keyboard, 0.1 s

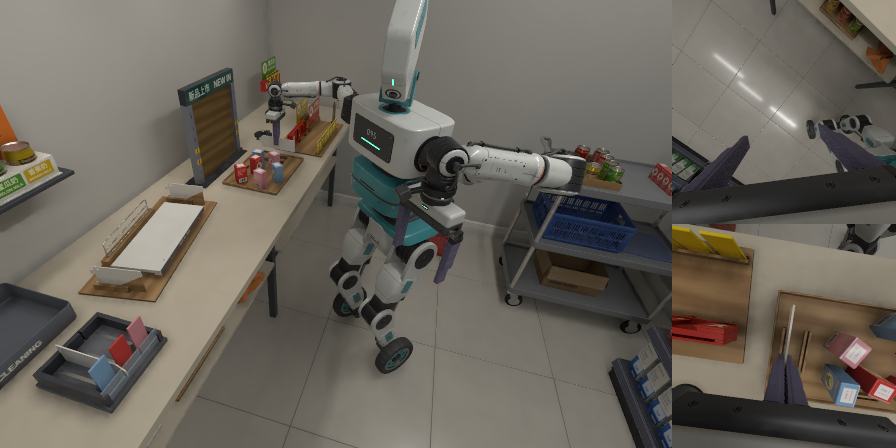R -242 762 1650, -1 100 0, -26 0 -97, 2. L 229 545 606, 0 100 0, -53 0 85, 128. Base. Camera 851, 4 60 80, 100 -7 0

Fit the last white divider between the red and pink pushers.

R> a1 r23 s1 q1 x2
